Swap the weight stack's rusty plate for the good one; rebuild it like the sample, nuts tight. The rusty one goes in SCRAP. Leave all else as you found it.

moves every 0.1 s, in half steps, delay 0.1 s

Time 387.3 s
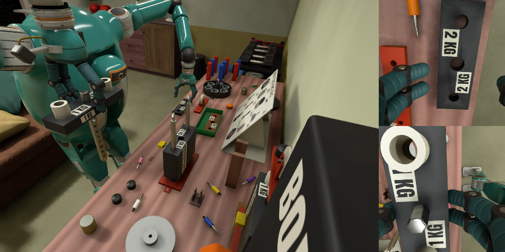C536 R446557346500600499407501537049t500445645i512512645m488512645e383517310 L505639502500600500407500538074t500570645i512479646m488479646e483532554

hold
L498516501
L498532501
L498544501501502502500
L497550499e527522478
L498546501e523520480
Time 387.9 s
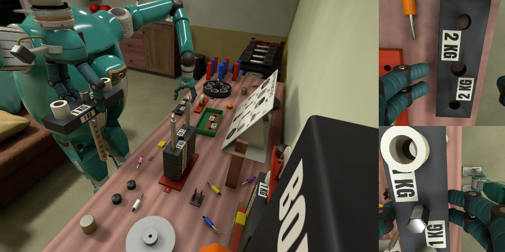C536 R446557346500600499407501537049t500445645i512512645m488512645e383517310 L505645502499600500408499538074t500570645i512479646m488479646e486535552

L498534501
L499518503
L500506500
hold
hold
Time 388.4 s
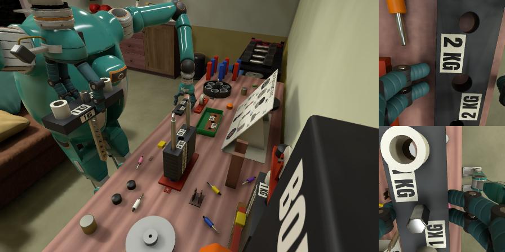C536 R445557346501600499407501537049t500445645i512512645m488512645e383517310 L505653502499600500408499538074t500570645i512479646m488479646e490539549

Lt500490501i500510500m500510500
Lt500478502i500520493m500521493
Lt500478502i500521492m500521492
Lt500480499i500521489m500520490
Lt500475499i500521489m500521489
Lt500471499m500521489
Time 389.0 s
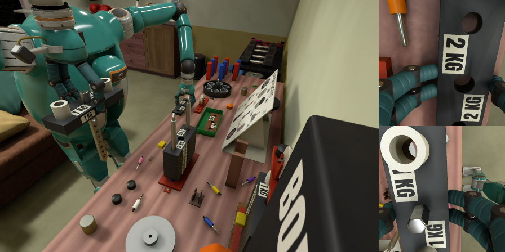C536 R446557346500600499407501537049t500445645i512512645m488512645e383517310 L505653502499600500408499538051t500558645i512490644m488490644e490539549

Lm500520489
hold
Li500520489
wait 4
L500496500
hold
hold
L498476501
L498452501
L499422498
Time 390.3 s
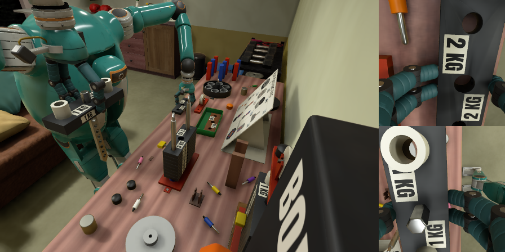C536 R446557346500600499407501537049t500445645i512512645m488512645e383517310 L505651502500600500408499538050t500557645i512490644m488490644e489538549

L499394498
L499382498
L500382496
L498386485
L498388471
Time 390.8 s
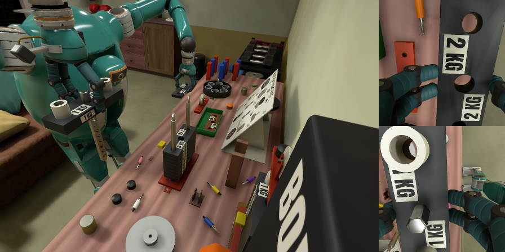C536 R446557346500600499407501537049t500445645i512512645m488512645e383517310 L505623501500600500408500538050t500557645i512490644m488490644e477527558

L500394454
L501402440e523474471
L502416426e544470455
L501426415e550468442
L498438407e558470427
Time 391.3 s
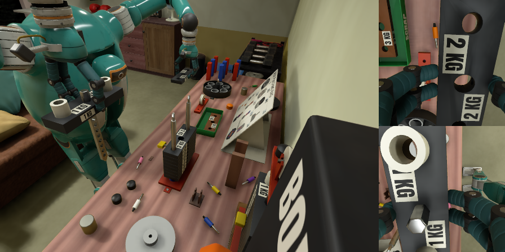C536 R446557346500600499407501537049t500445645i512512645m488512645e383517311 L505598485500600500408500538050t500557645i512490644m488490644e478520554

L502436401e553468422
L499442400e549466415
L497448401e545472413
L500446402e537472411
L500442402e527468409
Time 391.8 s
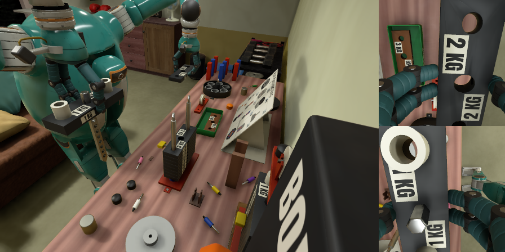C536 R446558346500600499407501537049t500445645i512512645m488512645e383518310 L505584458500600501408499538050t500557645i512490644m488490644e493512533

L499446400e524474404
L499452400e519478402
L500458397e512480399
L500468393e509488394
L500482393e506498391
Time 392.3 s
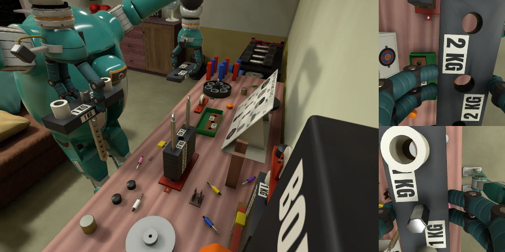C536 R446557346500600498407501537049t500445645i512512645m488512645e383517310 L506572430500600501408500538050t500557645i512490644m488490644e499506507

L499488391e499502391
L498492389e493508389
L499496391e487514390
L500494397e480518394
L500492406e474518404
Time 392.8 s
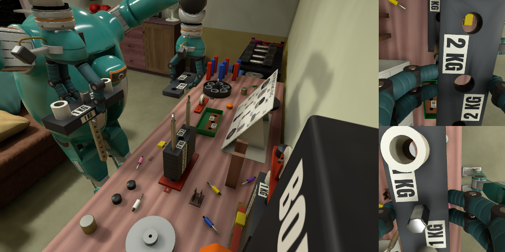C536 R446558346500600499407501537049t500445645i512512645m488512645e383517310 L506571400500600501408499538050t500557645i512490644m488490644e498507476

L500500427e478520423
L499508450e484520447
L501512474e492514473
L501514490e498510488
L500512500e503508496
